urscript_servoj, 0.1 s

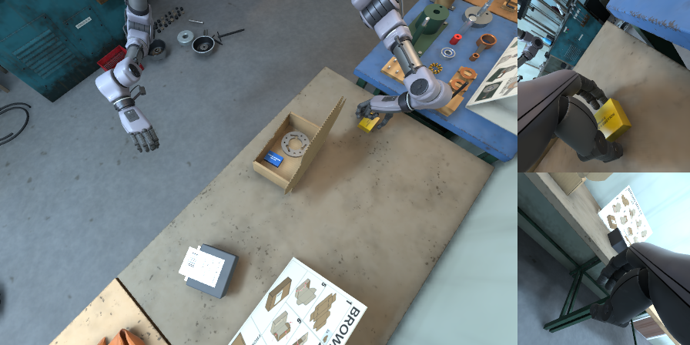R joints -10 23 121 43 -55 -42, 468 -279 49, 40 0 -91, 65 71 29, 32, tips 15 24 124, 23 70 125, 5 70 125, -13 71 122, -33 72 110. L joints 9 53 75 86 -110 -141, 349 531 17, 20 -17 -97, 64 77 0, 65, tips 15 -7 124, 24 -86 126, 5 -87 125, -11 -40 66, -27 -38 60. Torso joints 445. Base. Camera 861 164 802, -35 -6 -93, -3 100 -5
servoj([-0.1749, 0.4051, 2.1060, 0.7515, -0.9601, -0.7316]) # right
rq_move(171) # right
set_thumb([0.015, 0.024, 0.124]) # right
set_index([0.023, 0.070, 0.125]) # right
set_middle([0.005, 0.070, 0.125]) # right
set_ring([-0.013, 0.071, 0.122]) # right
set_little([-0.033, 0.072, 0.110]) # right
servoj([0.1583, 0.9181, 1.3025, 1.5081, -1.9176, -2.4553]) # left
rq_move(82) # left
set_thumb([0.015, -0.007, 0.124]) # left
set_index([0.024, -0.086, 0.126]) # left
set_middle([0.005, -0.087, 0.125]) # left
set_ring([-0.011, -0.040, 0.066]) # left
set_little([-0.027, -0.038, 0.060]) # left
set_torso([0.445])
set_base([0.000, 0.000, 0.0000])

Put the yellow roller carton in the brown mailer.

servoj([-0.1760, 0.4084, 2.1065, 0.7538, -0.9584, -0.7304]) # right
set_index([0.023, 0.071, 0.125]) # right
set_middle([0.005, 0.071, 0.125]) # right
set_ring([-0.013, 0.072, 0.122]) # right
servoj([0.1545, 0.9141, 1.3052, 1.5032, -1.9129, -2.4544]) # left
set_thumb([0.015, -0.006, 0.124]) # left
set_index([0.024, -0.087, 0.126]) # left
set_ring([-0.012, -0.041, 0.066]) # left
set_little([-0.027, -0.038, 0.059]) # left
set_base([0.000, 0.000, 0.0002])
